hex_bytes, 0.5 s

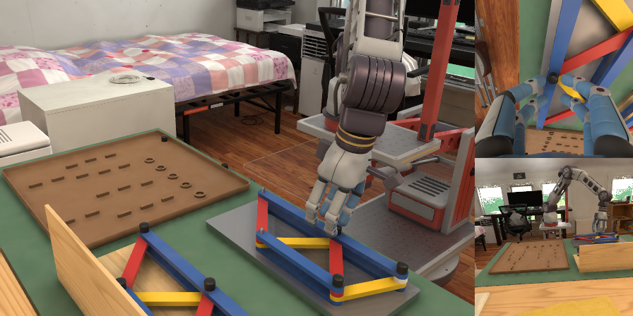R 160 436 700, -15 98 11, -60 0 -80, 22, tips 18 -19 146, 18 19 146, -18 18 147, -18 -18 146. Base. Camera 508, 0 42 91, 100 -1 0

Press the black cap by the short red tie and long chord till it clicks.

7D27FC7A0806A1B7FED57800800800800800800800800800800800800800800800
